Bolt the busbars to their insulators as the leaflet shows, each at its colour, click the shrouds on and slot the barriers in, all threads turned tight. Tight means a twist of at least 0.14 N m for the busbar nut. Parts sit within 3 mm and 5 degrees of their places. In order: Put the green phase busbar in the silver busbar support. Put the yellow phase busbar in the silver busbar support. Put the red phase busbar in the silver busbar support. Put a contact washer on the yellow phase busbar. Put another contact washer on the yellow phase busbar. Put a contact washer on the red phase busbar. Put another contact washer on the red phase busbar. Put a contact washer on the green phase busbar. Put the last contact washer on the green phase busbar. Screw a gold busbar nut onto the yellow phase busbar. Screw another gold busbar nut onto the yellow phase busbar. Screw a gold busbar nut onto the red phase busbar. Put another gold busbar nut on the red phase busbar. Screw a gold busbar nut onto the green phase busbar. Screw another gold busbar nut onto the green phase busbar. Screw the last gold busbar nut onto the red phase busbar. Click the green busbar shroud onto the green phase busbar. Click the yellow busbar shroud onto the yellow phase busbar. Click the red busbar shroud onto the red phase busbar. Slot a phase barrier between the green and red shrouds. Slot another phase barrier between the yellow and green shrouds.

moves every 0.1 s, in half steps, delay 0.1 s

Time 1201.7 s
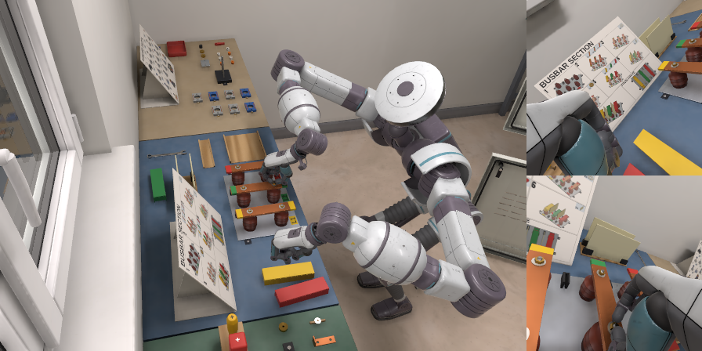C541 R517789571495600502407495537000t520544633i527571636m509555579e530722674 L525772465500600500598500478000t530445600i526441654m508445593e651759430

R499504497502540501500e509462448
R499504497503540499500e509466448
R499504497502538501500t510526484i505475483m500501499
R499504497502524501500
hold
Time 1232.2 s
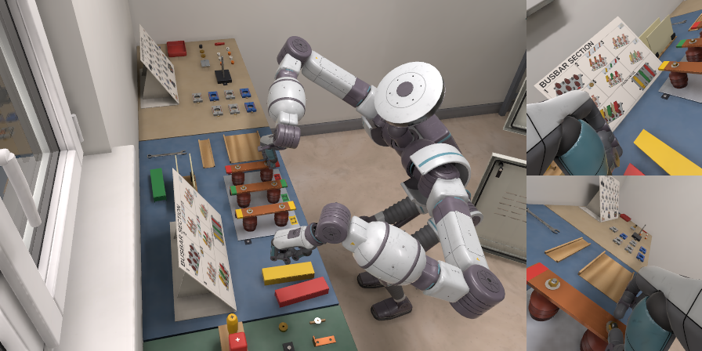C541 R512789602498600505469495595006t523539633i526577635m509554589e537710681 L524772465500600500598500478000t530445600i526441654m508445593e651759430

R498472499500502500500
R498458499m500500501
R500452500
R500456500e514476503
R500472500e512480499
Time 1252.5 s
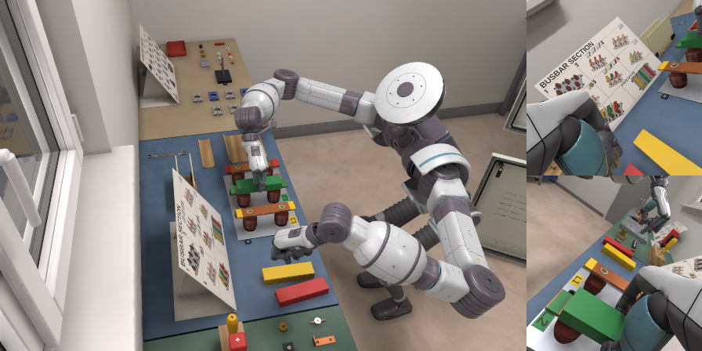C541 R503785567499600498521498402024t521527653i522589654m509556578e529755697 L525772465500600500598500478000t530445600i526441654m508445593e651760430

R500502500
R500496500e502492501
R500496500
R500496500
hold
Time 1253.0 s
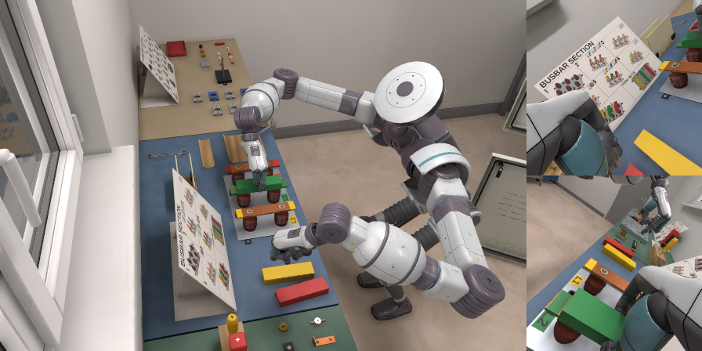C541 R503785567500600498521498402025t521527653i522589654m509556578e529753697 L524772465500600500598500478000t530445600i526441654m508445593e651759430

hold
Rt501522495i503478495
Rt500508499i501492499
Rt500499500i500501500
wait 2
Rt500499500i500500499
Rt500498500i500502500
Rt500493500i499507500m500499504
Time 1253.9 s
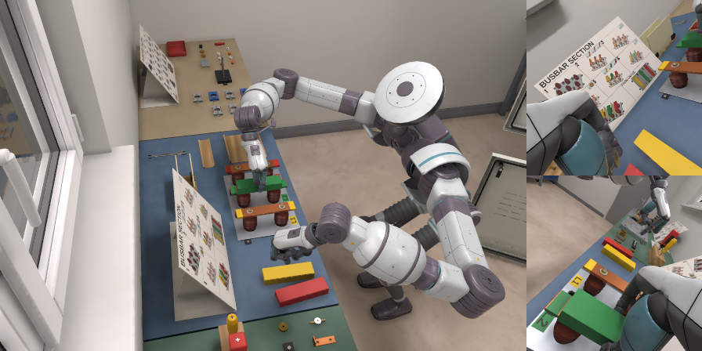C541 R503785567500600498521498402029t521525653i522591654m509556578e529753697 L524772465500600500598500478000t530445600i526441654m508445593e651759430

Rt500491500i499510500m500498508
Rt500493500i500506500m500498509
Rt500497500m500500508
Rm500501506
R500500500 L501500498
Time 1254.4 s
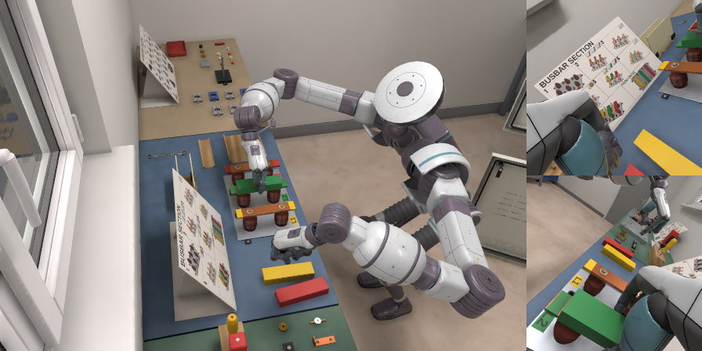C541 R503785567500600498521498402041t521516653i521600654m509554588e529753697 L524772465500600500598500478000t530445600i526441654m508445593e651759430

R500492500m500500502 L505500482
R500484500 L508500463
R500476500 L514500438
R501470498 L519500415
R502460487 L521500407
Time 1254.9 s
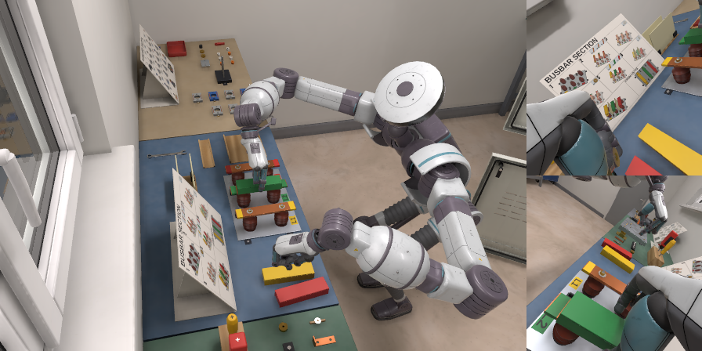C541 R503782567500600498521498402041t521516653i522600655m509554592e529752697 L526772457500600500598500478000t530445600i526441654m508445593e654760430

R507454474e493472474 L521500412
R515462445498500499500e489470456 L516500430e517498498
R522478417e483478437 L511500452
R528490402497502501500e480484425 L505500473
R530500398e481488418
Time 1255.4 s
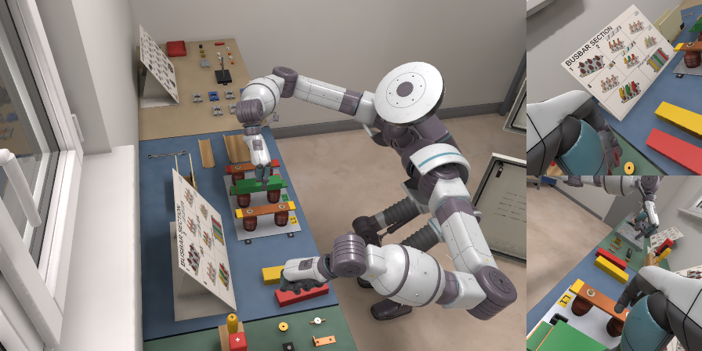C541 R506772556500600497521497402041t521516653i522600655m509554592e527746687 L531771437500600500598500478000t530445600i526441654m508445593e660760429

R527500399e486484418
R527498399496500500500e488484418
R529500400e490494418 L502500501
R529504400e494492416
R527504399496502500500e497492418
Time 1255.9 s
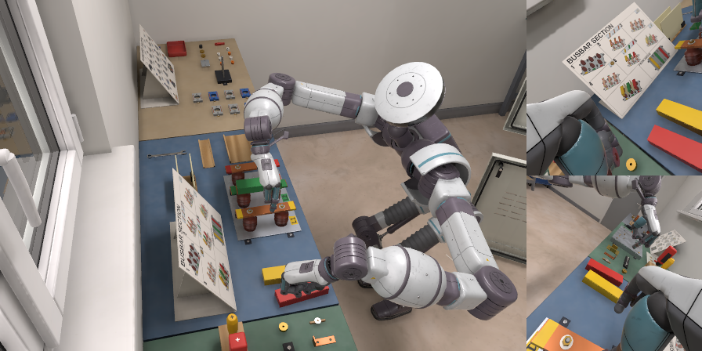C541 R514772528501600496520496402041t521516653i522600655m509554592e523743664 L531772436500600500598500478000t530445600i526441654m508445593e660760429

R529512400e500496417
R527526404e502504418
R525538407e504514423
R524554414496502500500e503524429
R522562419e504528435
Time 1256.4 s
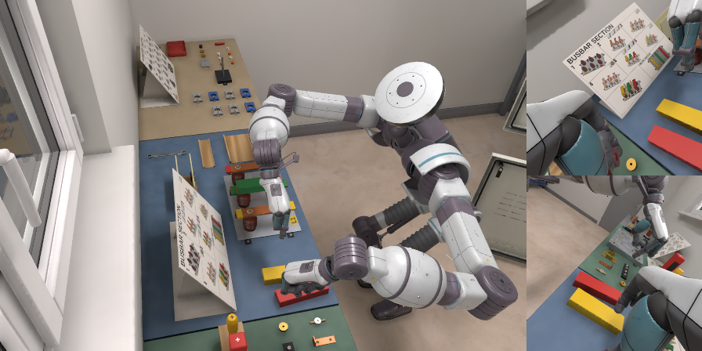C541 R521777501501600495519495402041t521516653i522600655m509554592e523742641 L531772435500600500598500478000t530445600i526441654m508445593e660760429

R521566425e506532436
R520562431496500500500e507530443
R516550447
R508534466
R503518481
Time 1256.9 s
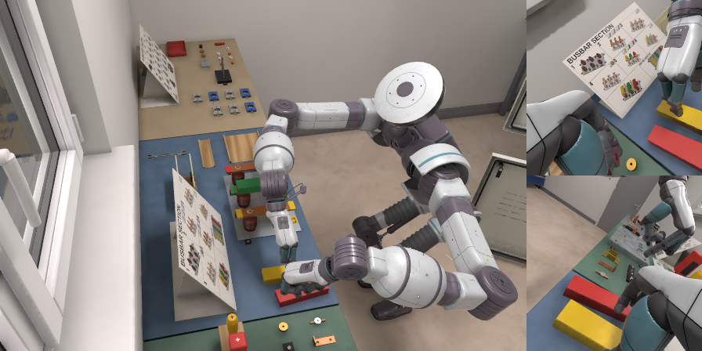C541 R527792482502600492519492402041t521516653i522600655m509554592e525750624 L531772435500600500598500478000t530445600i526441654m508445593e660760429

hold
R501502498
hold
hold
hold
R502512501
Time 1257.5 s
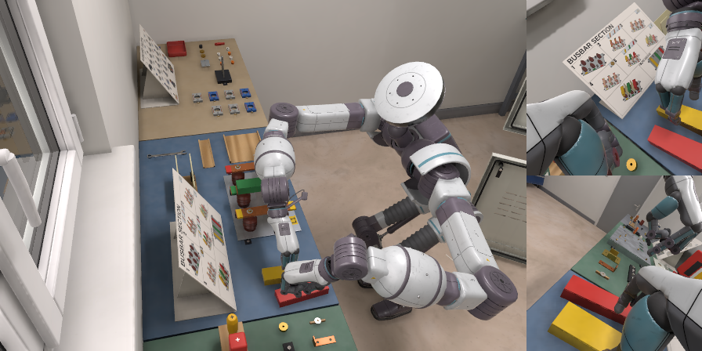C541 R528795479502600492518492402041t521516653i522600655m509554592e525751622 L531772435500600500598500478000t530445600i526441654m508445593e660760429

R504526500
R504540497
R504544497499498502500
R503536499e498516504
R500522500500500500500e500502500
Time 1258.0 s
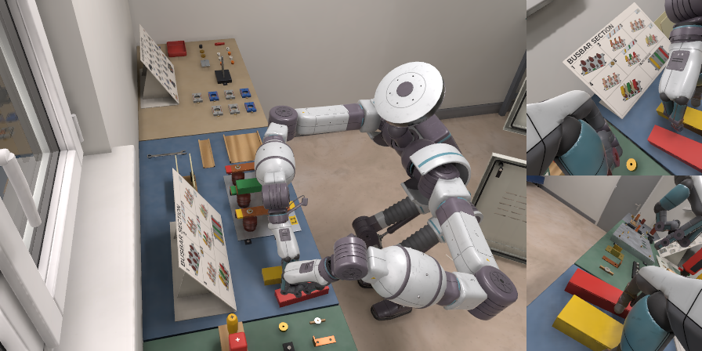C541 R528802479502600492519491402041t521516653i522600655m509554592e525756622 L531772435500600500598500478000t530445600i526441654m508445593e660760429

R500510500e500502500
hold
hold
hold
hold
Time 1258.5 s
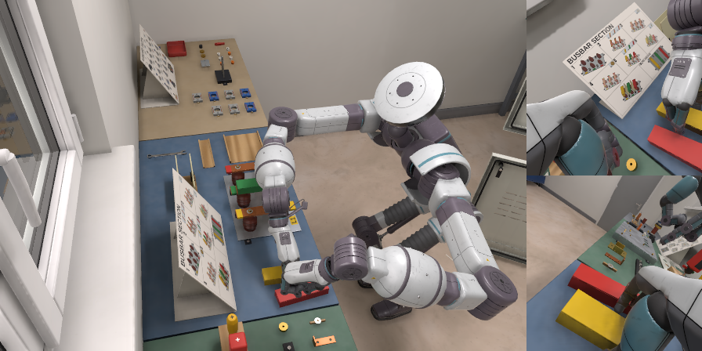C541 R528805479502600492519491402041t521516653i522600655m509554592e525757622 L531772435500600500598500478000t530445600i526441654m508445593e660760429

Rt500502500i500498500
Rt500505500i500495500
hold
Rt500504500i500495500
Rt500504500i500495500
Ri500495500
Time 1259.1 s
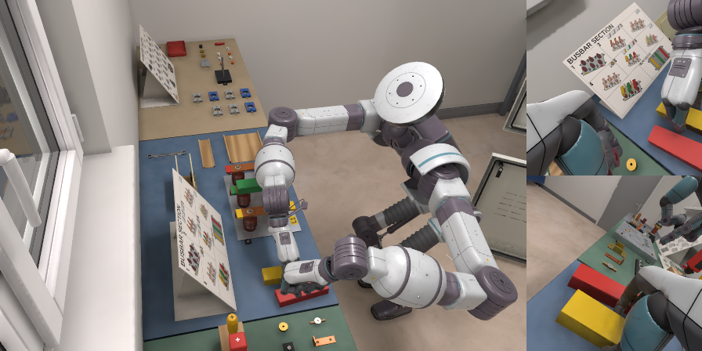C541 R528805479502600492519491402033t521521653i522594655m509554592e525757622 L531772435500600500598500478000t530445600i526441654m508445593e660760429

Rt500504500i500495500
Rt500504500i500495500
Rt500499500i500499500
Rt501509498i501490498m500500499
Rt502521496i503480495m500500496
Rt502530493i504472492
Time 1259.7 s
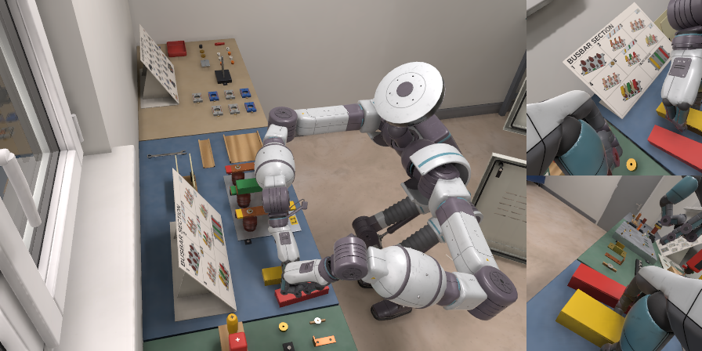C541 R528805479502600492519491402026t521524653i522588654m509554592e525757622 L531772435500600500598500478000t530445600i526441654m508445593e660760429

Rm500500496
R500496500t503529493i505472492m500500496
R500492500m500500496
R500482500i504472492m500500496
R501474503
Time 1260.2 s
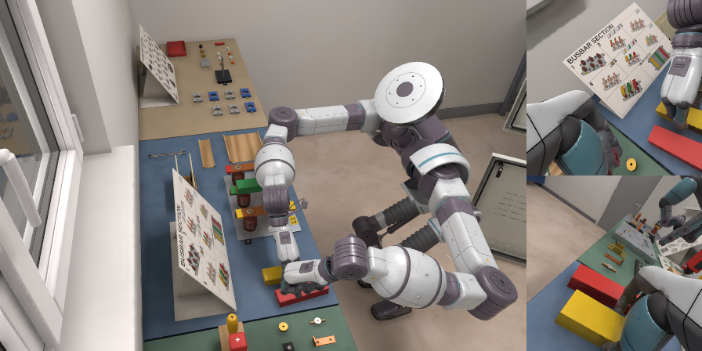C541 R528804479502600492519491402025t521525653i524587654m509554585e525756622 L531772435500600500598500478000t530445600i526441654m508445593e660760429

R495460513m500500496
R490446529e496472525
R485426542e496458538
R482412552t503530492m500501498e495460545
R480412561500498500500e495462549
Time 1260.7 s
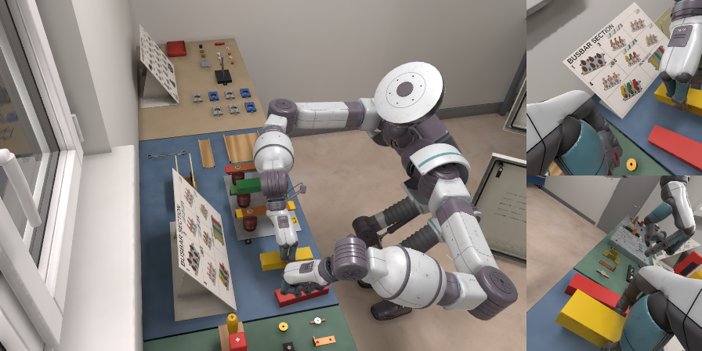C541 R526789486501600491519491402025t521525653i522587654m509554580e524750627 L531772435500600500598500478000t530445600i526441654m508445593e660760429

R476422569e496466561
R471438582e494478569
R470456593e494488578
R466478602503498499500e495500585
R465492603e497510593
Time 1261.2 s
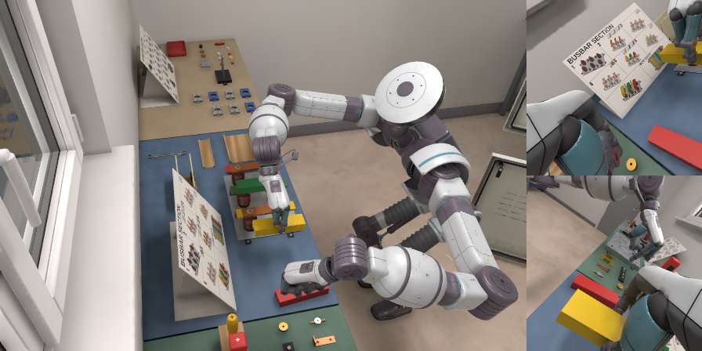C541 R519772507501600491520491402025t521526653i522587654m509555579e523743645 L531772435500600500598500478000t530445600i526441654m508445593e660760429

R465502603e499516589
R464506601e503518587
R469522587501498498500e504526576
R477538567e504526558
R488542537e501524532
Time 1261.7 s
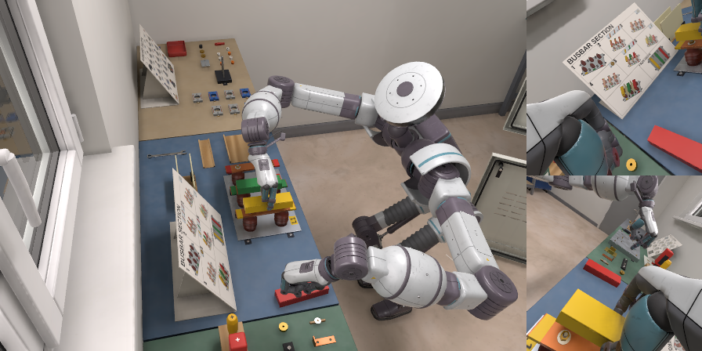C541 R510775533501600491521491403025t521526653i522587654m509555579e523747669 L531772436500600500598500478000t530445600i526441654m508445593e660760429

R496534512
R500524500
hold
R500502500
R500500500
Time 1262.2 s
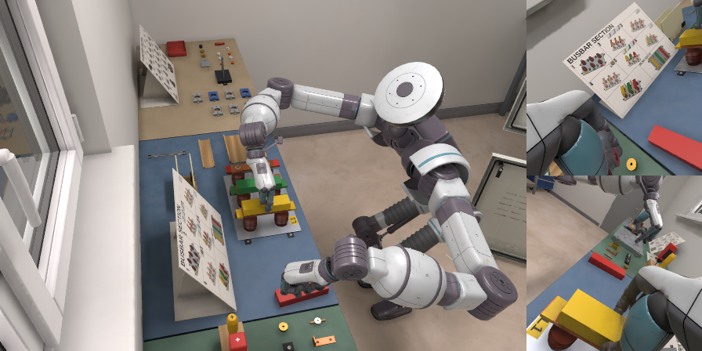C541 R509781536501600492521491403025t521526653i522587654m509555579e523751674 L531772435500600500598500478000t530445600i526441654m508445593e660760429

hold
hold
hold
R499504502503502499500
R499508502503504499500
R499510502
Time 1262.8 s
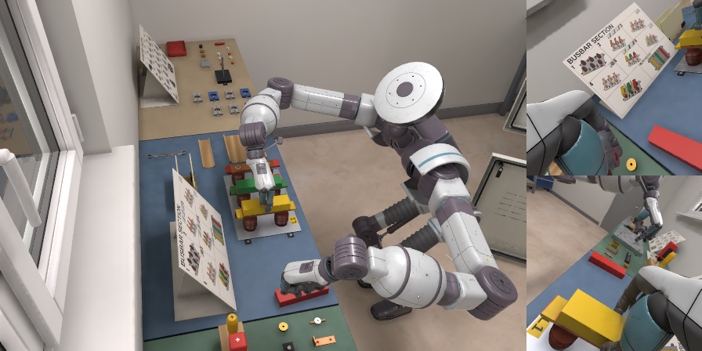C541 R509782536502600493520493402025t521526653i522587654m509555579e523751673 L531772435500600500598500478000t530445600i526441654m508445593e660760429

R502510501
R500510500
R500510500
hold
hold
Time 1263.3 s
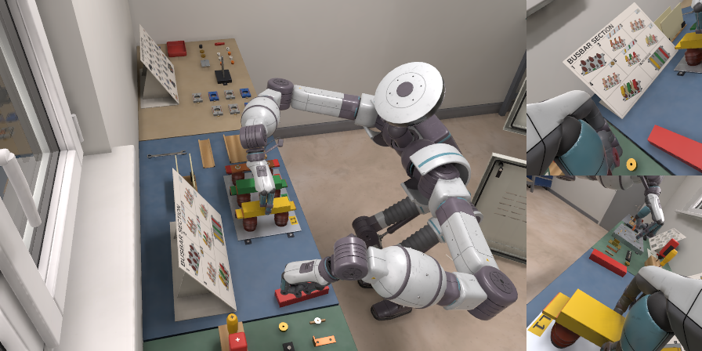C541 R509784536502600493520493402025t521526653i522587654m509555579e523753674 L531772435500600500598500478000t530445600i526441654m508445593e660760429

Rt504529493
hold
R500502500
R500508500
R499514502
R497520501
R498526499
R498526499
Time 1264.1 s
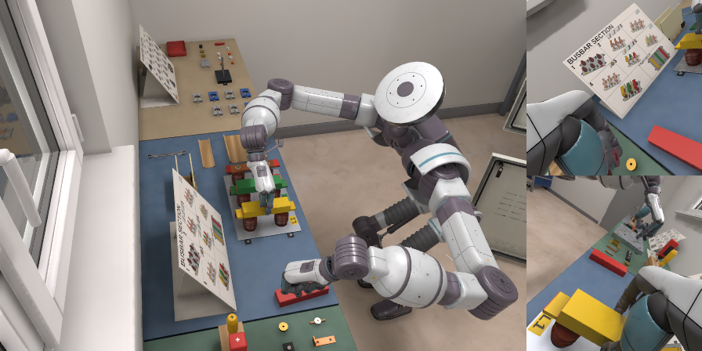C541 R509785536501600492520492402025t521526653i522588654m509555579e523753674 L531772436500600500598500478000t530445600i526441654m508445593e660760429

R498526499503500499500
hold
hold
R497530501t504536489i506465488e501506507
R497536501t504538488i506463487
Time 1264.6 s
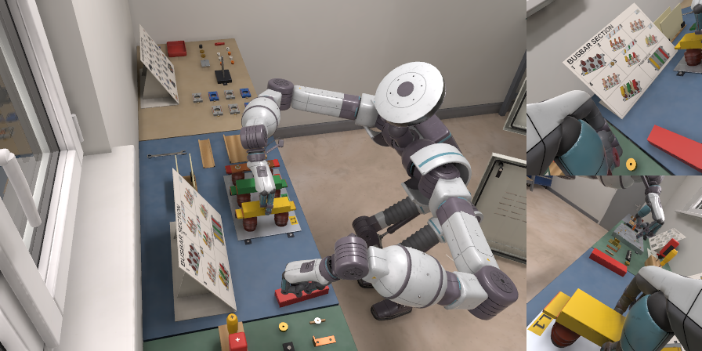C541 R509785536501600493520493402025t521526653i522588654m509555579e523753674 L531772436500600500598500478000t530445600i526441654m508445593e660760429

hold
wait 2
R498524499
R498514499
R498504499
R498496499
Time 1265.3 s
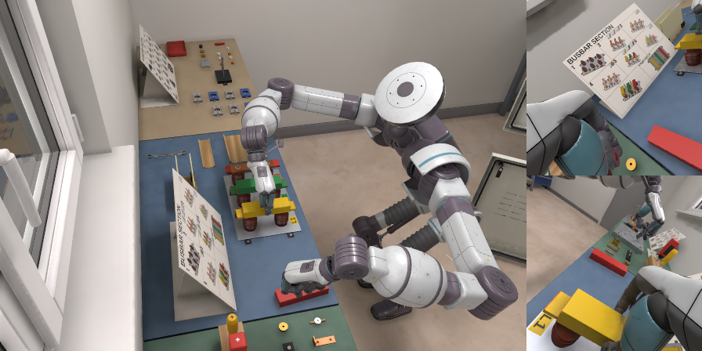C541 R509785536501600493520493402024t520527653i522588654m509555579e523753674 L531772436500600500598500478000t530445600i526441654m508445593e660760429

R497496501
R497496501
hold
hold
R500500500
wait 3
Rt503533491i505468490
Rt501514497i502486497
Rt500499500i499500500
Ri500501500
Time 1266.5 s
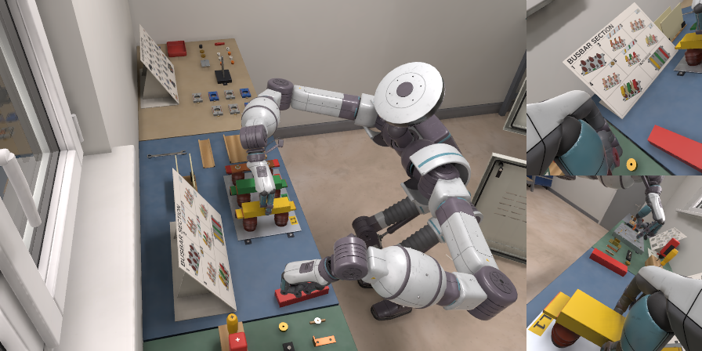C541 R509785536502600493520493402026t521525653i522588654m509555579e523753674 L531772435500600500598500478000t530445600i526441654m508445593e660760429

hold
Rt500500499i500500499
Rt500499500i500501500
Rt500494500i499505500m500499503
Rt501491500i499511500m500500507
Rt501493500m500498509
Ri500504500m500499509
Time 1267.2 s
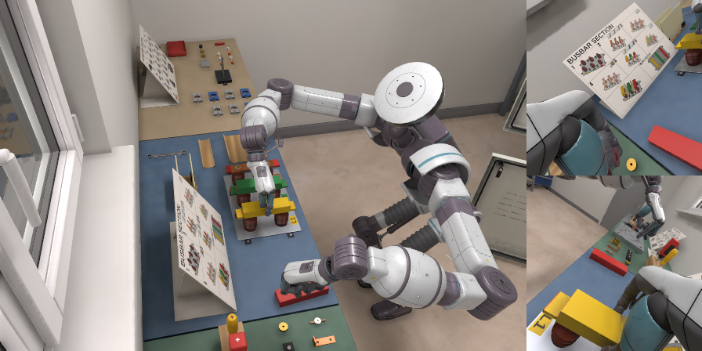C541 R509785536502600493520493402036t521519653i521596654m509555582e523753674 L531772435500600500598500478000t530445600i526441654m508445593e660760429

Rm499500506
Rm499501504
R500492500t500501500 L500488500
R497482501 L500472500
R497474501 L500450500
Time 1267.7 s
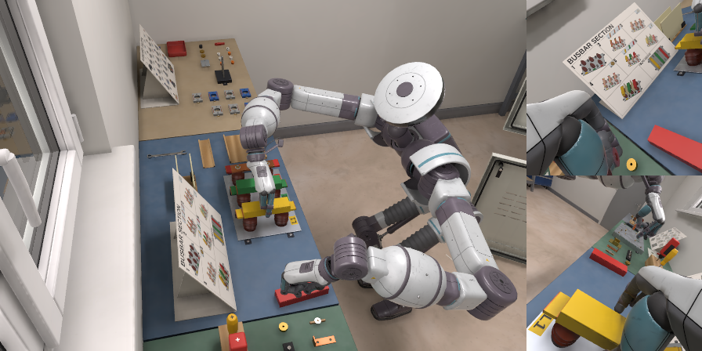C541 R509784536502600493520493402042t522515653i521600654m508554592e523752674 L531771435500600500598500478000t530445600i526441654m508445593e659760429

R500470500 L500432500
R505462491 L499418502
R508454480500498500500e499472475 L499412502
R519460449502496501500e498464447 L500414500e460472504
R531474417502496501500e496470421 L501420498e464468504
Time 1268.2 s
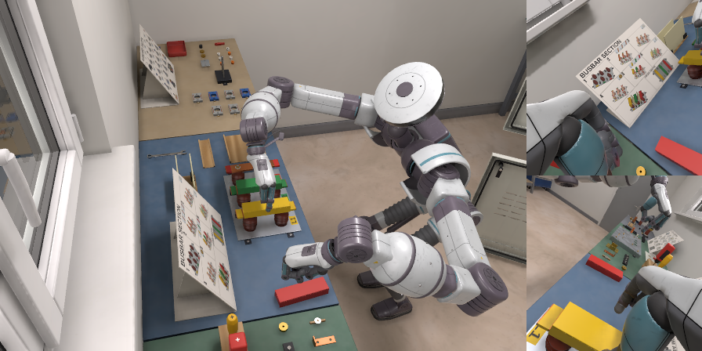C541 R510775534502600493520493402041t522516653i521600654m508554592e523748670 L531752436500600500598500478000t530445600i526441654m508445593e651757430

R538488400502496501500e497478409 L501436498
R541500398504496502500e500486403 L500458500
R539500398502496501500e505486403 L500478500
R541500399501494503500e509488404 L500492500
R541502399501494503500e514490404
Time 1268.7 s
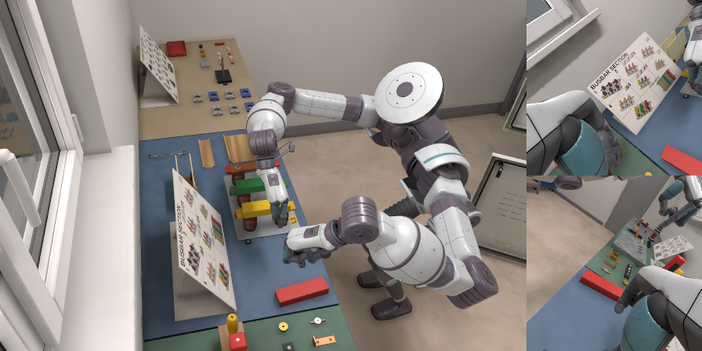C541 R520771509502600496524496403041t522516653i521600654m508554592e523742646 L531737435500600500598500478000t530445600i526441654m508445593e645751431

R541506399e517490401
R537518402502496501500e521500403
R537532407e523504408
R536548413501496503500e526494419
R532560420501494503500e527500426
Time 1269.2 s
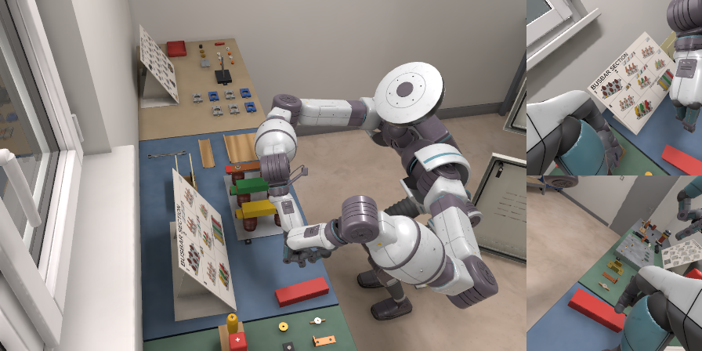C541 R530775483501600499529498404041t522516653i521600654m508554592e528740618 L531737435500600500598500478000t530445600i526441654m508445593e644750432

R530568425e523522429
R525570430499496502500e523530433
R521560446e519530447
R514540464499498502500
R507522481
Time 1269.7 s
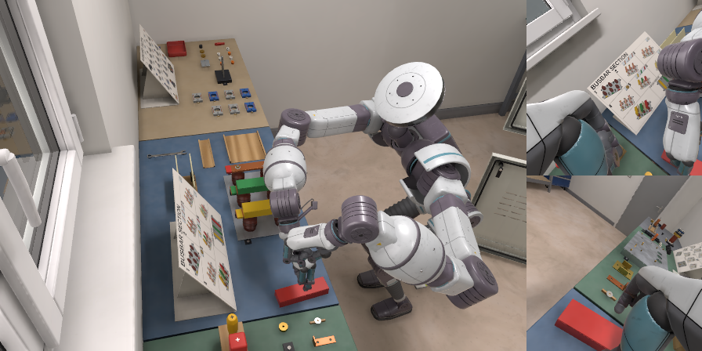C541 R538792463500600500533500405041t522516653i521600654m508554592e535745599 L531737435500600500598500478000t530445600i526441654m508445593e644751432

R504510493
hold
R498500499
hold
R500500500
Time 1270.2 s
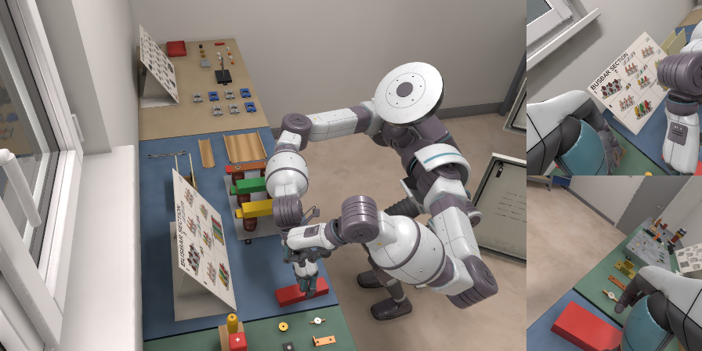C541 R539795460500600500533500406041t522516653i521600654m508554592e536747597 L531737435500600500598500478000t530445600i526441654m508445593e644751432

hold
R500510500
R500522500
R500538500
R500546500e496518498
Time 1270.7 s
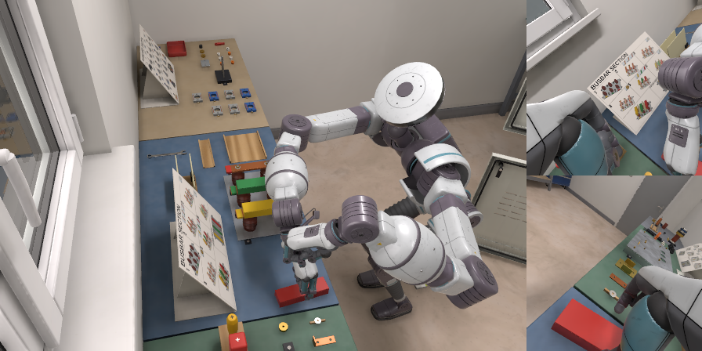C541 R539798460500600500533500406041t522516653i521600654m508554592e535749597 L531737435500600500598500478000t530445600i526441654m508445593e644751432

R502540501
R502524501
R500512500
hold
R500502500
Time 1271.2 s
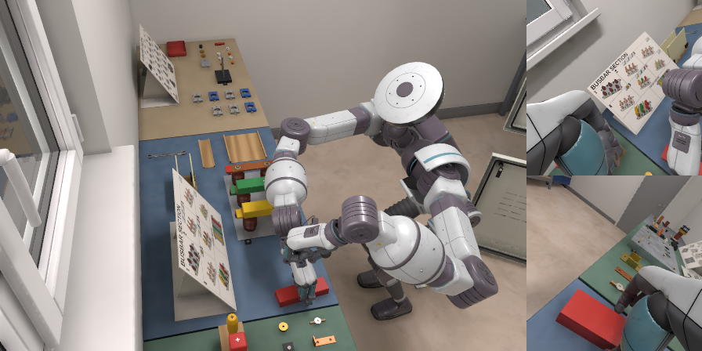C541 R539806460500600500533500406041t522516653i521600654m508554592e535753597 L531737435500600500598500478000t530445600i526441654m508445593e644751432

hold
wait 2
Rt500503500i500497500
Rt500505500i500495500
Ri500495500
Rt499504500i500496500
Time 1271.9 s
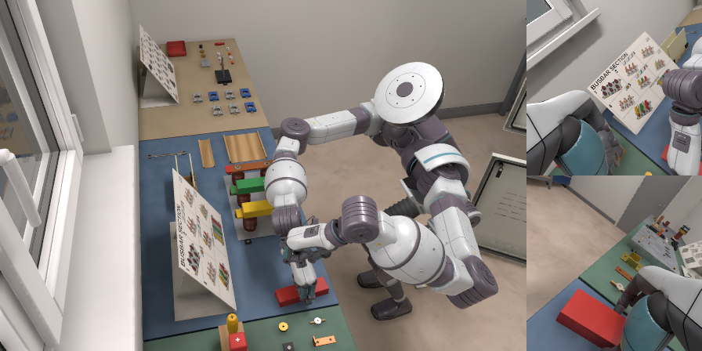C541 R539806460500600500533500406036t522519653i521596654m508554592e535753597 L531737435500600500598500478000t530445600i526441654m508445593e644751432

Rt500503500i501496500
Rt500503500i500496500
Rt500503500i500496500
Rt500503500i500496500
Rt500504500i500496500
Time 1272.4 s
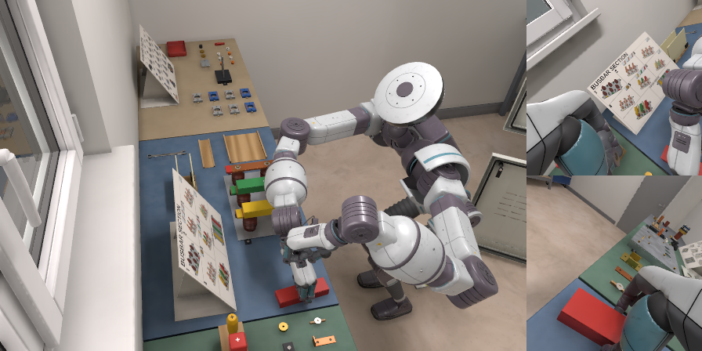C541 R539806460500600500533500406029t521523653i522591654m508554592e535753597 L531737435500600500598500478000t530445600i526441654m508445593e644751432

Rt500499500i500500501
Rt501507499i501493499m500500499
Rt502518497i503482496m501500496
Rt502529493i504472492
Rm500500496
R500498500t502529493i504472492m500500496
R500494500m500500496
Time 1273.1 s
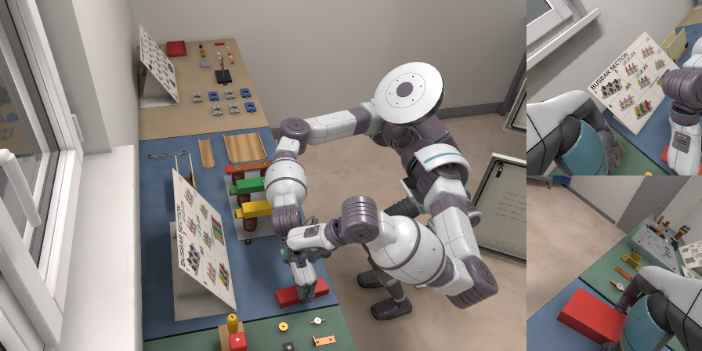C541 R539806460500600500533500406024t521526653i522588654m509554587e535753597 L531737435500600500598500478000t530445600i526441654m508445593e644751432

R500488500m500500496
R500480500
R498472508t503528493m500500496
R493464528
R483456550e481470546
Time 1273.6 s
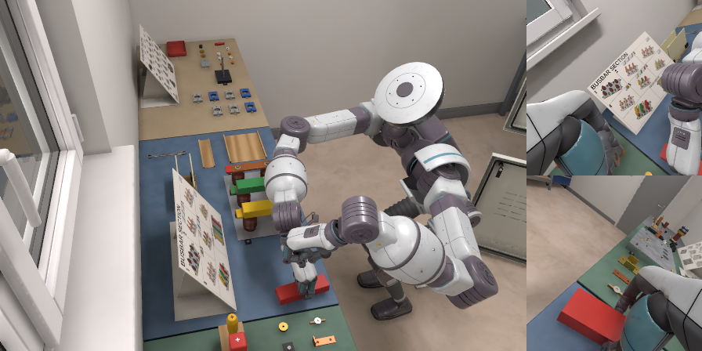C541 R539801462500600500533500406024t521526653i522588654m509554581e535751598 L531737435500600500598500478000t530445600i526441654m508445593e644751432

R478444570501502498500m500501498e476460564
R475436579e475462575
R474434581501502498500e478466578
R473432583500502500500e480466578
R473434583500502500500e484468579 L500500500
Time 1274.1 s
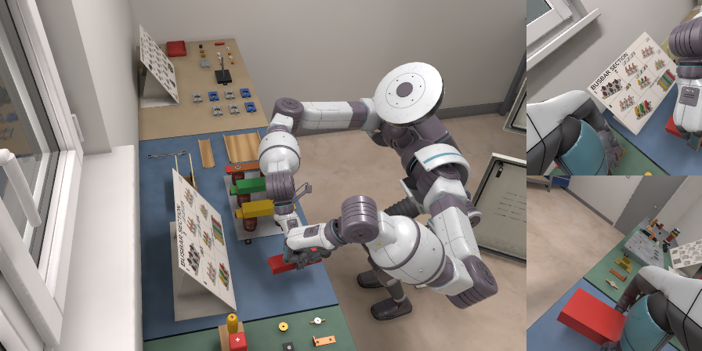C541 R533785481500600500531500405025t521526653i522588654m509555579e529742615 L531737435500600500598500478000t530445600i526441654m508445593e644751432

R474438586501502498500e485474578
R472444589503502499500e490476580
R469456594503502499500e491480583
R468468598501502498500e492488590
R467480602501504498500
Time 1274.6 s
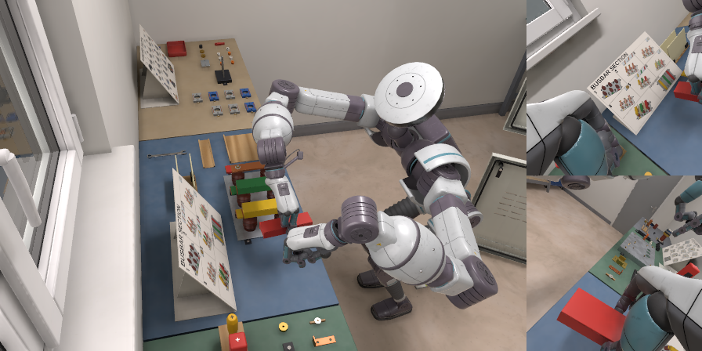C541 R525770505499600500529500404025t521526653i522588654m509555579e525735638 L531737435500600500598500478000t530445600i526441654m508445593e644751432

R468496605
R467498604e499512594
R465500603501502498500e503510594
R465498603e508510594
R467496604503502499500e510512586
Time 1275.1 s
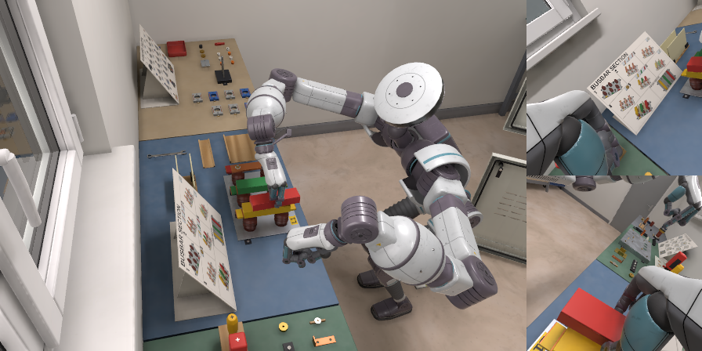C541 R516769533500600499527499404025t521526653i522588654m509555579e524737665 L531737435500600500598500478000t530445600i526441654m508445593e644751432

R468498605503502499500e511516587
R467502604500502500500e518514588
R467502604501502498500e521512585
R467502602503502499500e524512580
R467500602503502499500e523516573
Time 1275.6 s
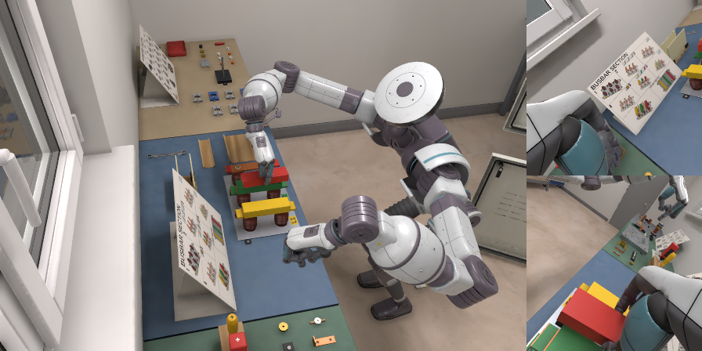C541 R507769562500600499525499403025t521526653i522588654m509555579e529740689 L531737436500600500598500478000t530445600i526441654m508445593e644750432

R467500604503504499500e529516575
R467502604e530514572
R467502602500502500500e532512568
R471518591
R479544563
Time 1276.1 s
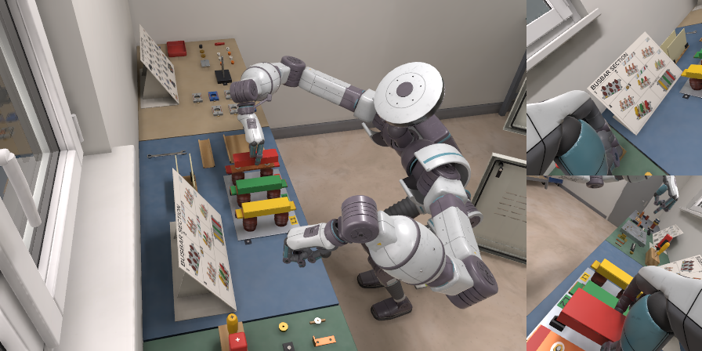C541 R498770590499600499522499403025t521526653i522588654m509555579e537745710 L531737436500600500598500478000t530445600i526441654m508445593e644751432

R487560534503502499500
R495554513
R499532502e504506506
R501514498
R503504499
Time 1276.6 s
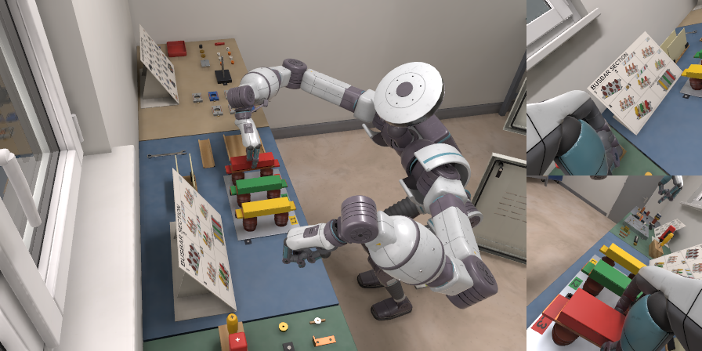C541 R496782597500600500521500402025t521526653i522588654m509555579e540752717 L531737435500600500598500478000t530445600i526441654m508445593e644751431

hold
hold
R498500499t504529493
hold
R500500500
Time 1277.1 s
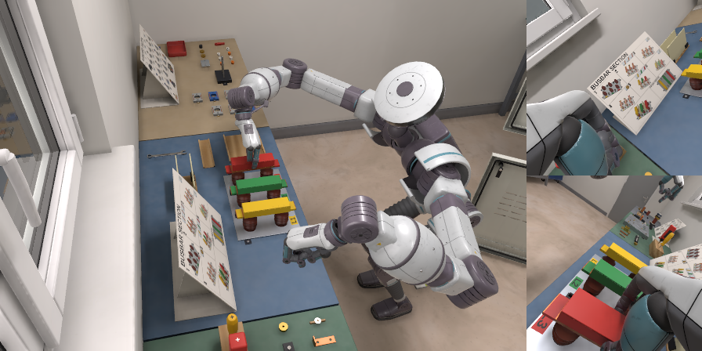C541 R496782597500600500521500402025t521527653i522588654m509555579e540752717 L531737435500600500598500478000t530445600i526441654m508445593e644750432

R501502503499502502500
R502506505497504501500
R501508503
R499510502
R500510500
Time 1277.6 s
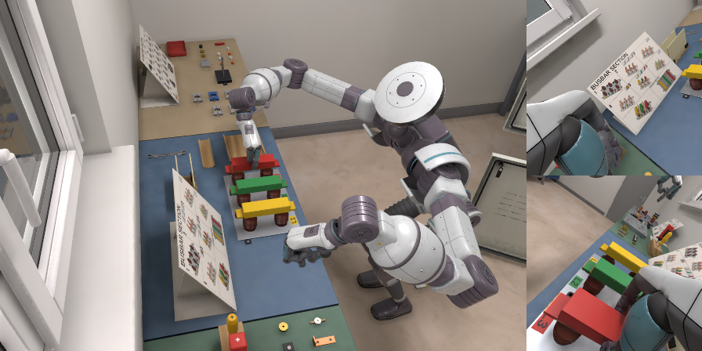C541 R496784597499600499520499402025t522527653i522588654m509555579e541752719 L531737436500600500598500478000t530445600i526441654m508445593e644750432

R500500500
hold
hold
hold
hold
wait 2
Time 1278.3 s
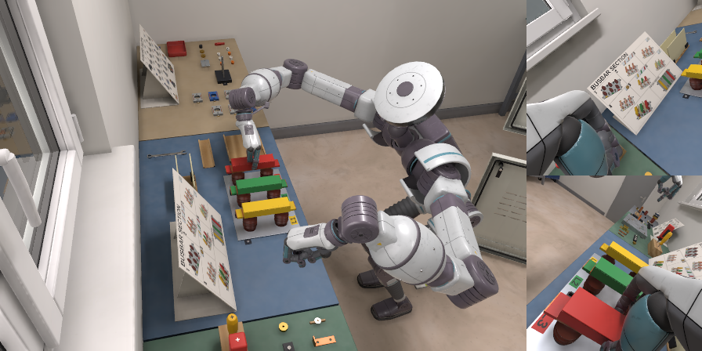C541 R496784597499600499520499402025t522527653i522588654m509555579e541753719 L531737435500600500598500478000t530445600i526441654m508445593e644750432

R500496500
R500494500501498503500
R500498500
R500504500
R500510500
R500510500
